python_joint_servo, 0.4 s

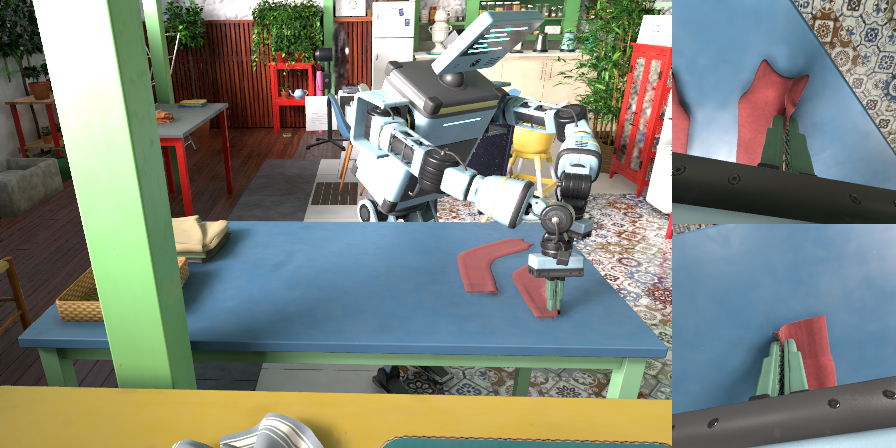R joints 107 17 -93 41 77 -72 62, 713 -251 18, 20 -13 -97, -57 -82 -1, 3. L joints 118 1 -116 63 -76 68 -33, 572 4 17, -1 0 -100, 100 -2 -1, 4. Torso joints 407. Base. Camera 1285 -1256 663, -76 52 -38, 57 82 -2
right.servo_j([1.862, 0.295, -1.629, 0.708, 1.338, -1.252, 1.076])
right.gripper.move(0.003)
left.servo_j([2.060, 0.022, -2.025, 1.092, -1.321, 1.190, -0.576])
left.gripper.move(0.004)
torso.move(0.407)
base.move(0.000, 0.000, 0.000)

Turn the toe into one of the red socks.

right.servo_j([1.917, 0.355, -1.602, 0.819, 1.342, -1.332, 1.111])
right.gripper.move(0.001)
left.servo_j([2.132, 0.041, -1.996, 1.156, -1.300, 1.242, -0.534])
left.gripper.move(0.006)
